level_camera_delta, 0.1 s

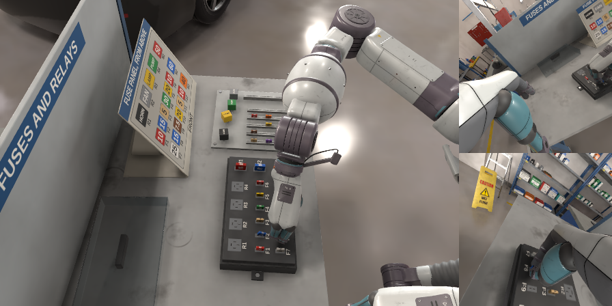R 141 844 437, -2 100 -3, -29 -4 -96, 0, tips 20 48 153, 24 70 155, 9 56 78. L 245 616 155, 0 100 0, 100 0 -4, 119, tips 22 14 152, 30 -130 154, 6 -130 154. Camera 905, 1 77 63, 100 -1 0

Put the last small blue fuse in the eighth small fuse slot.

R499501500t500498500i500501499m500500500 L500500500
